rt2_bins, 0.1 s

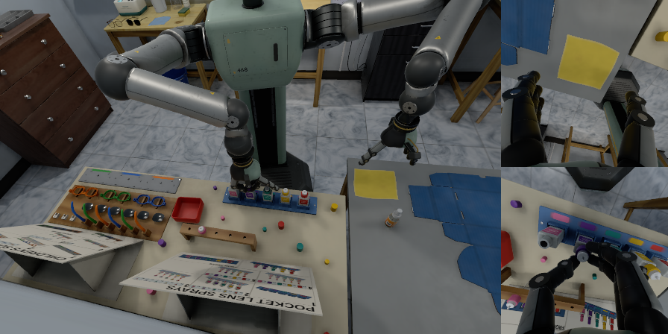R 475 -59 857, 0 0 -100, -16 99 0, 10, tips 0 -16 145, 23 11 147, 0 12 147, -23 89 140. L 419 393 890, -1 0 -100, 4 -100 0, 126, tips 0 76 145, 23 -74 147, 0 -74 147, -23 -74 147. Base. Camera 916 24 1557, -60 -9 -79, 1 99 -12

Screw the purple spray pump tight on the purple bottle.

0 127 127 128 128 128 82 255 128 128 128 128 128 128 128 128 128 128 128 128 128 128 128 128 128 128 0 128 128 128 128 128 128 128 128 128 128 128 128 128 128 128
